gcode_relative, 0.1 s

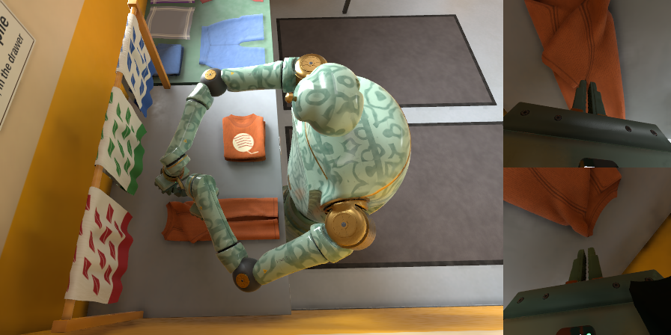R 609 -26 895, 32 12 -94, 73 61 32, 6. L 479 68 880, 5 9 -99, -53 -84 -11, 6. Base. Camera 345 369 1896, -4 -41 -91, -99 12 -1

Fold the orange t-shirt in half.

T1 G91 G1 X-0.1 Y-1.4 Z1.1 A1.7 B0.8 C-2.2 S8.0
T2 G91 G1 X10.0 Y2.6 Z0.8 A-0.1 B-0.1 C-0.9 S7.8
